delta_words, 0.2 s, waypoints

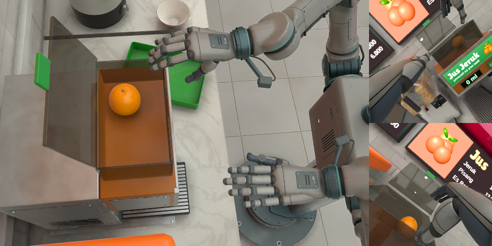R 2 645 387, -68 72 -10, -72 -69 -11, 90, tips 15 -5 122, 21 99 120, 4 101 123, -12 101 119, -28 99 100. L 191 747 174, -47 88 0, 88 47 0, 27, tips 56 -103 74, 27 -140 92, 4 -150 97, -17 -141 92, -40 -120 81. Camera 1252, 4 92 39, 100 -4 0

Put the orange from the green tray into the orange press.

R right 40 down 3 away 4 tipright 2 open 1m500500500r500500500l500500500 L left 1 away 1 tipaway 0 close 1t500500500i500500500m500500500r499500500l500500500
